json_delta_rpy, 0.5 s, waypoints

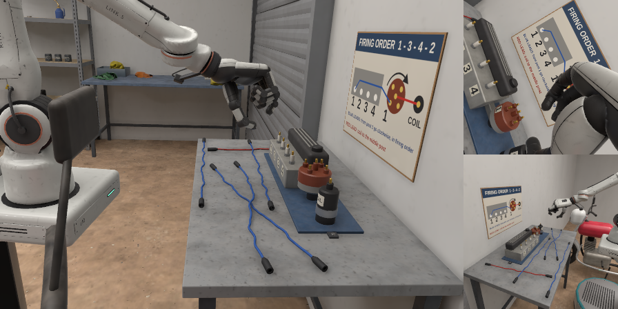R 592 186 252, 52 -10 -85, 66 67 33, 31, tips 22 28 164, 24 98 157, 9 62 106, -14 57 94, -30 55 85. Base. Camera 582 -747 474, -7 94 -33, 99 9 4

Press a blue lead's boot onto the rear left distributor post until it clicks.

{"arm": {"position": {"x": 26.7, "y": 29.9, "z": -42.4}, "rotation": {"roll": -4.1, "pitch": -1.2, "yaw": 37.7}, "grip": 0.11, "thumb": {"thumb_x": 1.4, "thumb_y": 9.7, "thumb_z": -8.0}, "index": {"index_x": 0.8, "index_y": -7.7, "index_z": -0.8}, "middle": {"middle_x": 0.0, "middle_y": 0.0, "middle_z": -0.1}, "ring": {"ring_x": 0.0, "ring_y": 0.1, "ring_z": -0.2}, "little": {"little_x": 0.3, "little_y": 0.0, "little_z": 0.0}}, "base": {"forward": 0.1, "left": -0.1, "turn_left": 0.0}}
